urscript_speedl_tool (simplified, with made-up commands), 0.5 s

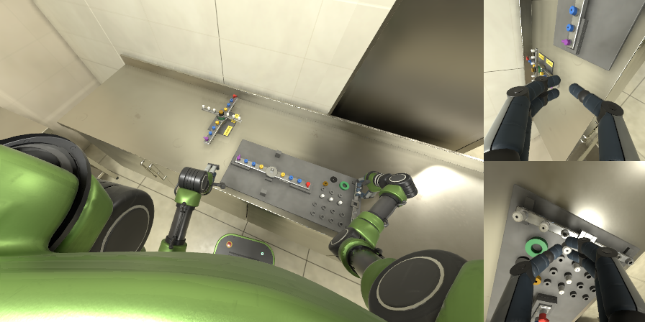R 591 857 286, 1 100 -7, 14 -8 -99, 4, tips 0 -10 145, 12 10 146, -12 11 146. L -126 729 340, 19 64 74, -16 77 -62, 13, tips 0 16 145, 12 -14 146, -12 -14 146. Base. Camera 941, 0 88 47, 100 0 0

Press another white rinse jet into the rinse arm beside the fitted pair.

right: speedl(in_tool([0.006, 0.002, 0.000, 0.00, 0.00, -0.01]), a=5)
right: rq_move(255)
right: set_thumb([0.000, 0.000, 0.000])
right: set_index([0.000, 0.000, 0.000])
right: set_middle([0.000, 0.000, 0.000])
left: speedl(in_tool([0.000, 0.000, -0.001, 0.00, 0.00, 0.00]), a=5)
left: rq_move(228)
left: set_thumb([0.000, 0.000, 0.000])
left: set_index([0.000, 0.000, 0.000])
left: set_middle([0.000, 0.000, 0.000])
set_base([0.000, 0.000, 0.000])
